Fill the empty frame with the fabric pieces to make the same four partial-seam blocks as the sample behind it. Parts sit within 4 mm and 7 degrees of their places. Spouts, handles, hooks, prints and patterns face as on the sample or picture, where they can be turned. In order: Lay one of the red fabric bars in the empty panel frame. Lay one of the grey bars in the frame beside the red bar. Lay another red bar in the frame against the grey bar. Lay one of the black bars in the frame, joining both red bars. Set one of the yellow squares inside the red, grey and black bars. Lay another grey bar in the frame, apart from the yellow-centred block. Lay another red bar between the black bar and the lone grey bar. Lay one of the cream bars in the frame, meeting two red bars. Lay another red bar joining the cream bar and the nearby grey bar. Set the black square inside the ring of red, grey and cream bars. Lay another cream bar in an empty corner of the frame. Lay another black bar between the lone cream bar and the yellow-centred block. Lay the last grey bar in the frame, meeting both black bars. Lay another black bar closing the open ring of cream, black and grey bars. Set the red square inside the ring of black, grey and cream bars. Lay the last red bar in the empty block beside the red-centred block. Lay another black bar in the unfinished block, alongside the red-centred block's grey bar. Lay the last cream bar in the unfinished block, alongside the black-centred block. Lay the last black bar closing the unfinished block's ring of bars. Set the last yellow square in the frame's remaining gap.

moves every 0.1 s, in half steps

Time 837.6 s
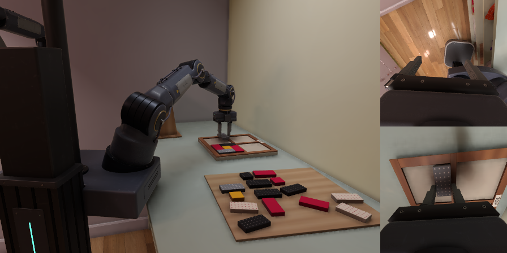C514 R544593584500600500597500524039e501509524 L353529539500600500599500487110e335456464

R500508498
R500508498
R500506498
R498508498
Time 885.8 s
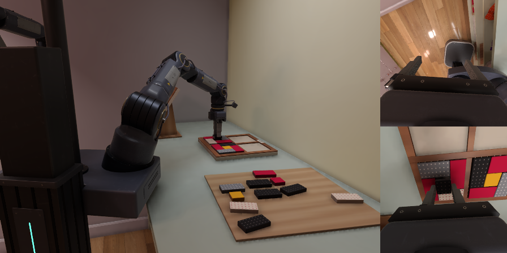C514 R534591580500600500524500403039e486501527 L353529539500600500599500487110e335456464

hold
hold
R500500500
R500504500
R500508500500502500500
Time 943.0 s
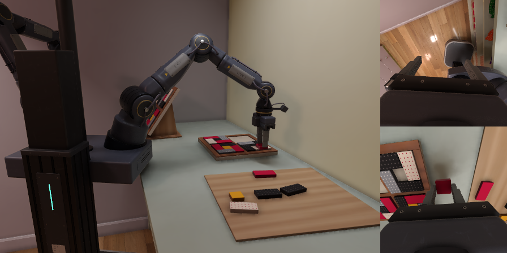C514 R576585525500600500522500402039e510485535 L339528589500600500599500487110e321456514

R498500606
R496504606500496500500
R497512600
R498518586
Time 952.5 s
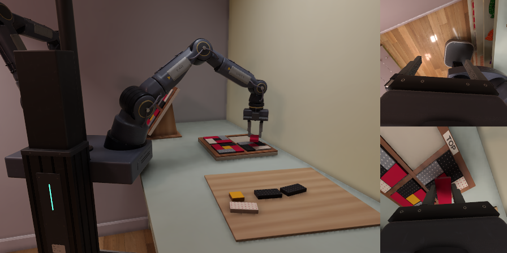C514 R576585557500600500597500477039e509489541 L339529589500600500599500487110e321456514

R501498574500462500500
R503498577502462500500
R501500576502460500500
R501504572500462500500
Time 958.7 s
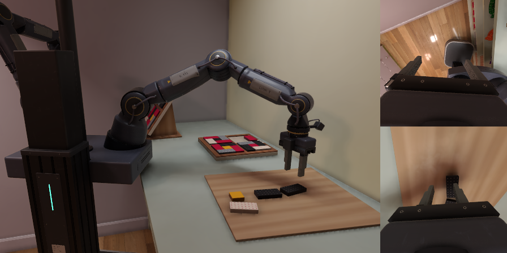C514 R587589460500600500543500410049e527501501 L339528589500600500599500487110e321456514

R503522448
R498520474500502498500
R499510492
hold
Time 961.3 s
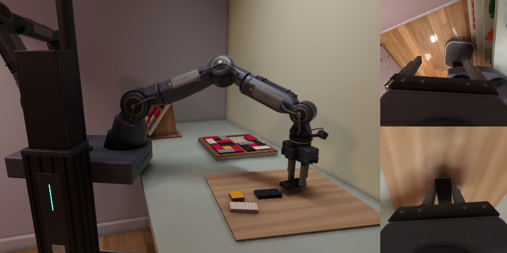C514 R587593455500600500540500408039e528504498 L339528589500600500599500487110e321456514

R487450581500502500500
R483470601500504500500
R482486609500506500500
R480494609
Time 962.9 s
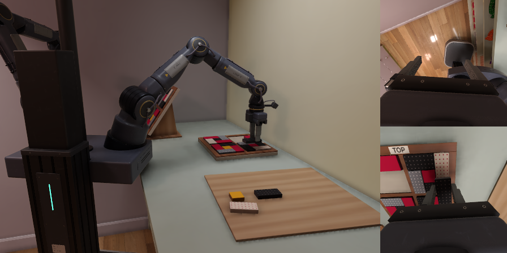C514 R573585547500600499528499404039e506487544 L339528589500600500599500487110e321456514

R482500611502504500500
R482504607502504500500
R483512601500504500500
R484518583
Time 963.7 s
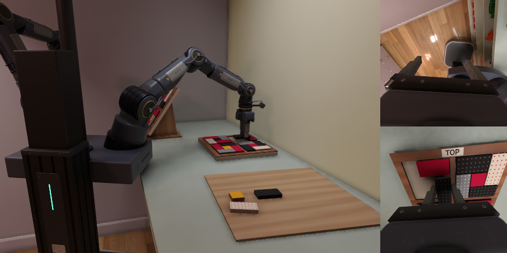C514 R568591579500600500524500403039e502496557 L339528589500600500599500487110e321456514

hold
hold
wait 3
R498498496
hold
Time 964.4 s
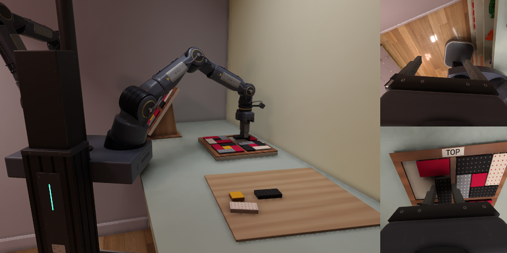C514 R568591579500600500524500403039e502496557 L339528589500600500599500487110e321456514

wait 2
R500500498
R500504500500502500500
R500508500
R498508500
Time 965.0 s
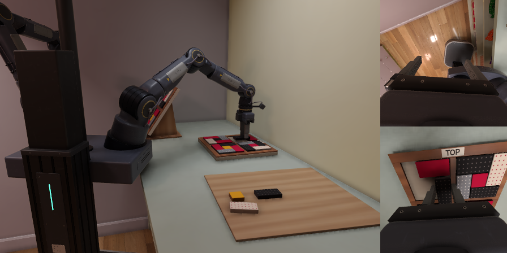C514 R568592579500600500524500403039e503497557 L339528589500600500599500487110e321456514

R498508498
R498508498
R500508498
R500508498
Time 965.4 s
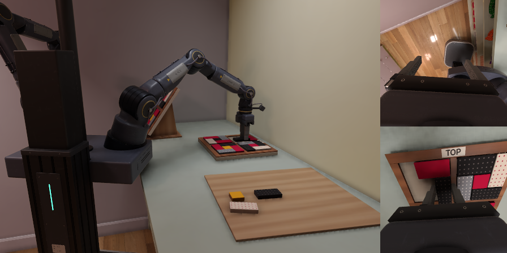C514 R568595579500600500524500403039e503498557 L339528589500600500599500487110e321456514

R498508498
R498508498
R498506498
hold
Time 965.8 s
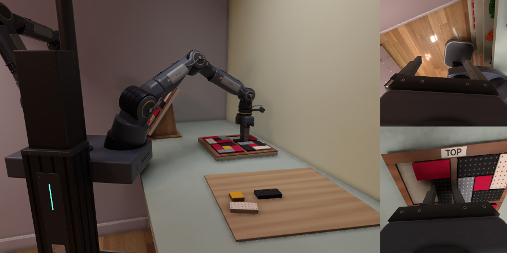C514 R568597579500600500524500403039e504499558 L339528589500600500599500487110e321456514

hold
R498500500500500500510
R498500500500500500505
hold
hold
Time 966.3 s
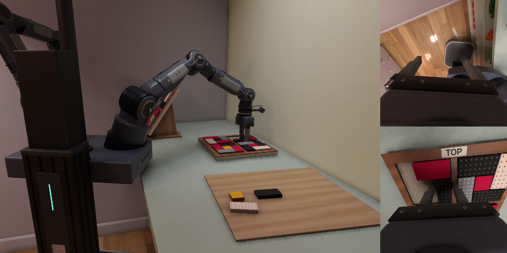C514 R568597579500600500524500403046e504500558 L339529589500600500599500487110e321456514

R500496498
hold
hold
hold
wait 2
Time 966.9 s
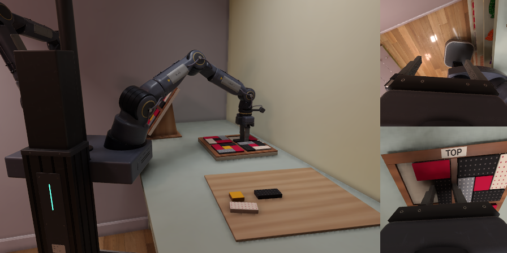C514 R569597579500600500524500403044e504499558 L339528589500600500599500487110e321456514

R498484498e492494503
R497470492500500498505
R491460465
R484458434500502500500
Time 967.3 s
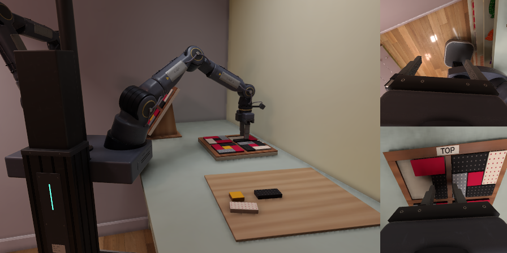C514 R568592576501600500524500403044e502495557 L339529589500600500599500487110e321456514

R480466412500504500500
R477480398500506500500
R475492395500506502500
R476498393500508502500
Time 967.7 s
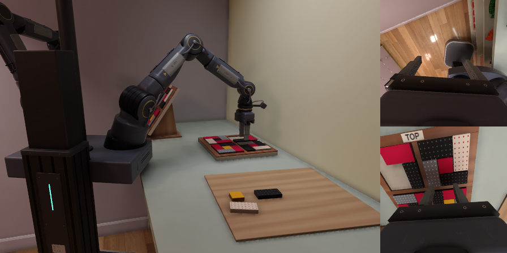C514 R563587553500600500519500402049e500483547 L339528589500600500599500487110e321456514

R476498391500508500500e498468460
R476498391500508500500
R476498393500506500500
R478498394498506500500
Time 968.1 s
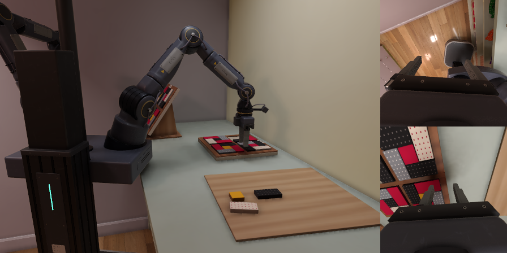C514 R558587530500600501514501401049e500477537 L339528589500600500599500487110e321456514

R476498391498508500500
R476498393500508500500
R476498393500508500500
R476500391500506500500
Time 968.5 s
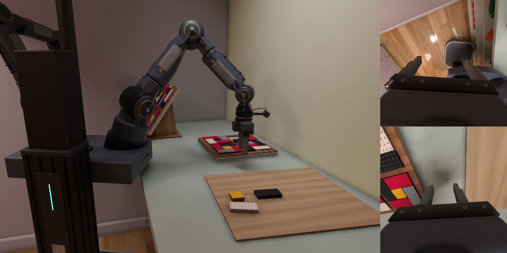C514 R553587510500600500509500400049e501473527 L339528589500600500599500487110e321456514

R476500391500506500500
R477498396500508500500
R475498395498508500500e515504467
R477498398498506500500e519508470
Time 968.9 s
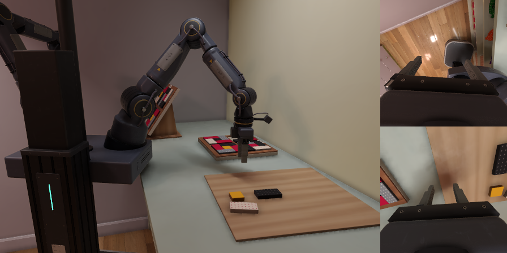C514 R548587485500600500503500400049e504472518 L339528589500600500599500487110e321456514

R477500396500506500500e521512466
R476500393500508500500
R475500395500508500500
R476498393500506500500
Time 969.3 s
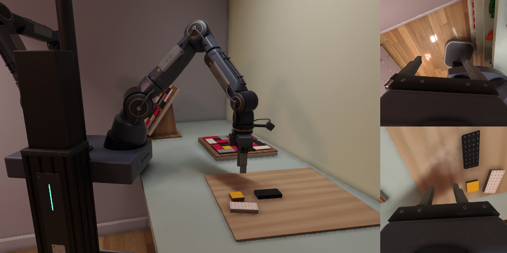C514 R543587462500600501498501400049e509475510 L339528589500600500599500487110e321456514

R476498393500506500500
R477500396498508500500
R475502395498508500500
R475506397500506500500
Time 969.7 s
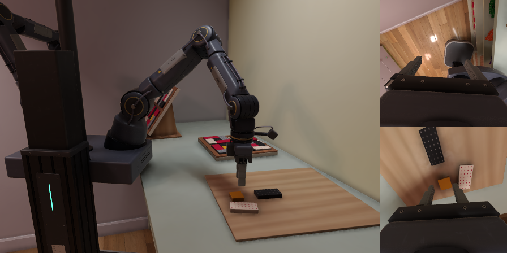C514 R538588439500600500493500400049e514481499 L339528589500600500599500487110e321456514

R478514408500504500500
R481520422
R488522451
R494520477
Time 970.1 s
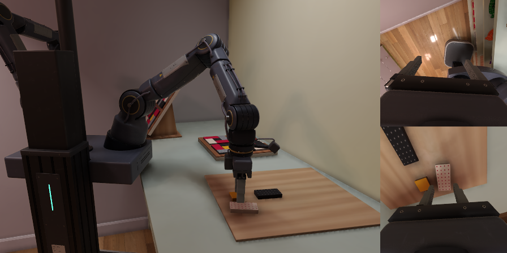C514 R535592425500600501492501400049e519489488 L339528589500600500599500487110e321456514

R498510496
R498502500
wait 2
R500498500
hold
R500504500
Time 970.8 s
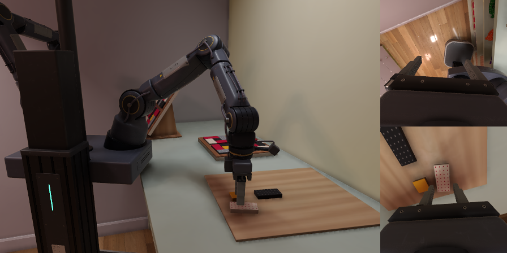C514 R535593425500600500492500400049e519490487 L339528589500600500599500487110e321456514

R498516502500502500500
R498524502
R498524502
R500518502
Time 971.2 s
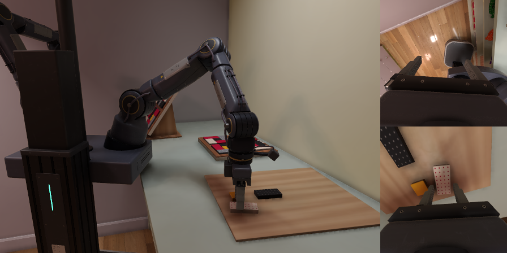C514 R535597425500600500491500400049e520492486 L339528589500600500599500487110e321456514

R500510502
R500504500500500500485
R498502500
hold
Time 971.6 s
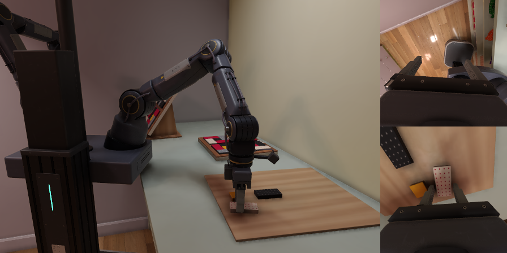C514 R535599425500600500491500400040e521493486 L339528589500600500599500487110e321456514

R498500500
hold
hold
R498500500500500500493
hold
R498500500500500500504
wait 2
R498484500e499496508
R500468504
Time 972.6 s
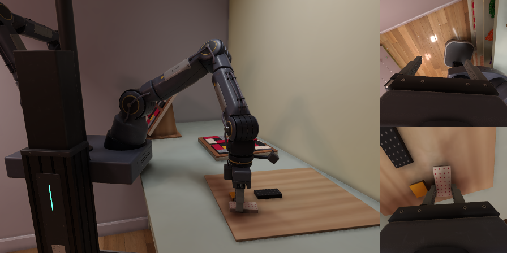C514 R535598425500600500491500400039e521493486 L339528589500600500599500487110e321456514

R504448524500496498500
R506436547500490500500
R509446575500480500500
R511468595500470500500
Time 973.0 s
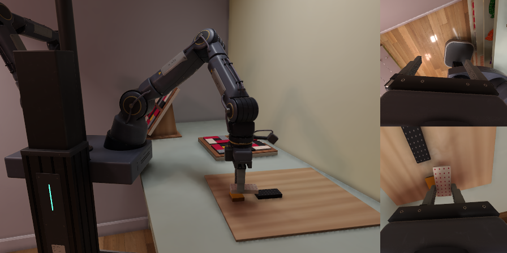C514 R536587435500600500499500400039e515482495 L339528589500600500599500487110e321456514

R513486604500464500500
R514494606500462500500
R513498604500462500500
R512498606502462500500
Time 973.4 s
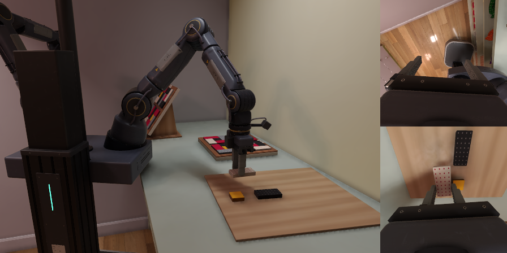C514 R539585457501600500526499404039e507473504 L339528589500600500599500487110e321456514

R513498604502462500500
R513500604500462500500
R515500604500462500500
R514498606500462500500e479488530
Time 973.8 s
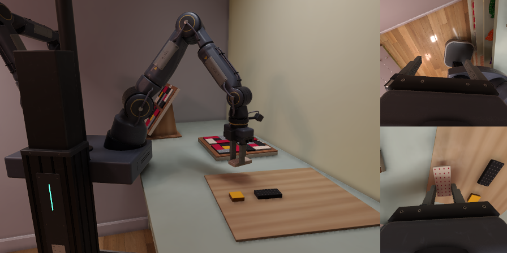C514 R543585480500600500552500415039e500468510 L338528589500600500599500487110e321456514

R513498604500464500500
R513498604502462500500
R513498604502462500500
R513498602500462500500
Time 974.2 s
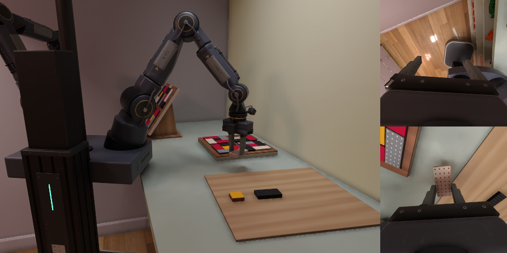C514 R545585502500600500574500433039e497466515 L339528589500600500599500487110e321456514

R515500604500462500500
R514500606500462500500
R513500602502464500500
R513498604502462500500
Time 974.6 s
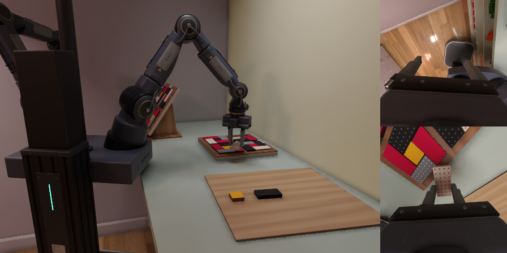C514 R549585525500600500590500456039e497468522 L339528589500600500599500487110e321456514

R513498604500462500500
R513498604500462498500
R513498604502462498500
R513498604502462500500
